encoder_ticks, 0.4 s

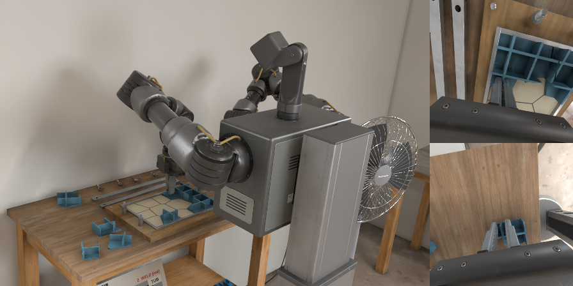R joints 105 19 -123 135 -69 -6 -75, 372 -218 23, 2 -17 -98, -100 -9 0, 17. L joints 106 -4 -121 91 -58 16 -86, 506 9 40, 0 0 -100, -100 0 0, 3. Torso joints 709. Base. Camera -739 1078 808, 66 -67 -33, -69 -72 8
3246,2264,645,3584,1258,1979,1200,17,3257,2007,669,3079,1390,2230,1069,3,709,0,0,2048

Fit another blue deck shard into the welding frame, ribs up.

3246,2264,645,3584,1258,1979,1200,0,3256,2007,669,3078,1390,2228,1068,18,709,0,0,2048
